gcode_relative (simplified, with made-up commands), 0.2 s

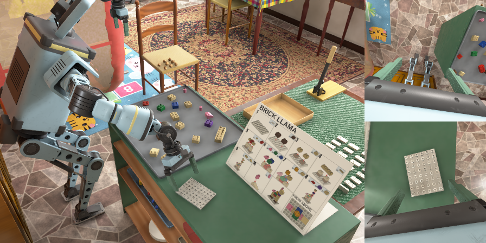R 277 -832 46, 12 -45 -88, -96 -27 0, 110. L 432 17 317, 0 0 -100, 0 -100 0, 110. Base. Camera -220 -1572 1036, 43 66 -62, 84 -55 0

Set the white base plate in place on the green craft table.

T1 G91 G1 X-0.1 Y-0.3 Z-1.0
